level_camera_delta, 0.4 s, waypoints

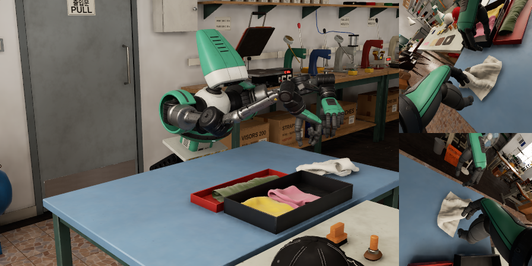R 383 427 1618, 0 100 1, 92 0 40, 32, tips 15 23 124, 24 70 125, 6 70 125, -10 40 66, -21 39 60. L 494 425 1746, -1 100 -1, -6 1 100, 34, tips 15 -23 124, 23 -72 126, 6 -71 125, -10 -41 66, -21 -39 59. Base. Camera 555, 0 23 97, 100 1 0

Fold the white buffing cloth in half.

R504533490500489500496t500503500i500498500m500498500r499500500l500499500 L507533489500502500497t500499500i500501500m500501500r500500501l500500501 B500500500
